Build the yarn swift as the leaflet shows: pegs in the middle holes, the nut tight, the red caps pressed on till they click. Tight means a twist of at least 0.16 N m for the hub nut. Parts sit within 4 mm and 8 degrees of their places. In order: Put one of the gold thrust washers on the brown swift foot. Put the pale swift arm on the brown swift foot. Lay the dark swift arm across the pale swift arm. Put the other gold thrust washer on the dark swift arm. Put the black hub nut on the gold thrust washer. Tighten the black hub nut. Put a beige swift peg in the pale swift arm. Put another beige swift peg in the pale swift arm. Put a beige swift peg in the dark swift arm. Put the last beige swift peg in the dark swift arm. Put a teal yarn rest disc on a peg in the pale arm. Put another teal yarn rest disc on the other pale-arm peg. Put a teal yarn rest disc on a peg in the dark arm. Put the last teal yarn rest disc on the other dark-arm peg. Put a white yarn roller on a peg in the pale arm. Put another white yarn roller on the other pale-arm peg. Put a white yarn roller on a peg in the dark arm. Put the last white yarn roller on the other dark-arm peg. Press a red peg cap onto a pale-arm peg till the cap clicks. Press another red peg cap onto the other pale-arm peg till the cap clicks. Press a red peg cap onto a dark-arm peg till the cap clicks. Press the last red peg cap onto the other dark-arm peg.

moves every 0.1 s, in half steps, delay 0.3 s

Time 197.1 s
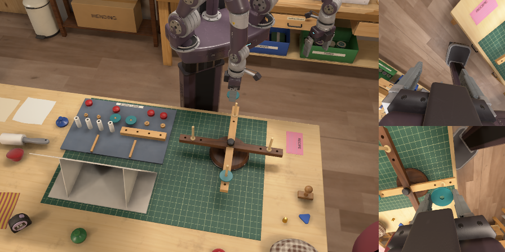C551 R545773510500600500519500598053e531649521 L638751554500600500409500459094e606634574

R502504500
R506512498
R514522498
R520528499
R520532497
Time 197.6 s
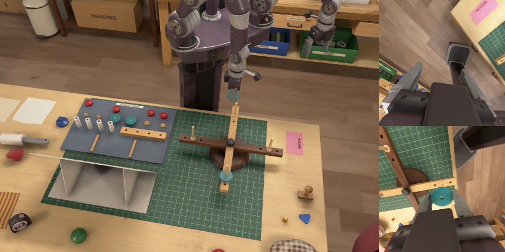C551 R546774510500600500519500598053e532649520 L638751555500600500409500459094e606634574

R518532496
R510524498
R500514500
R492512504
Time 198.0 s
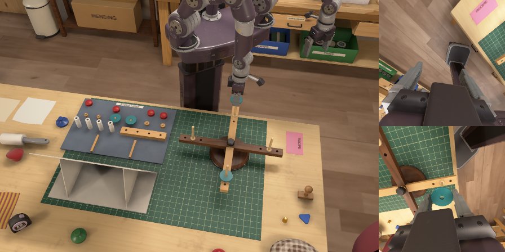C551 R550781509500600500519500598053e537655518 L638751555500600500409500459094e606634574

R490514506
R494518504
R500520500
R500514500
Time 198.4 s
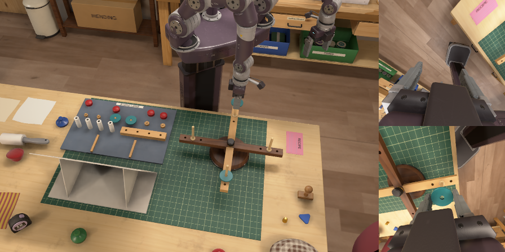C551 R551785509500600500519500598053e540659517 L638751555500600500409500459094e606634574

hold
hold
hold
hold
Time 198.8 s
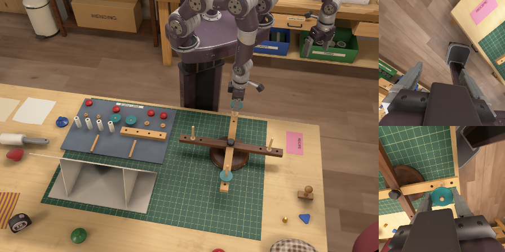C551 R551789509500600500519500598053e542662515 L638751554500600500409500459094e606634574

hold
R496498500
hold
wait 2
R498504502
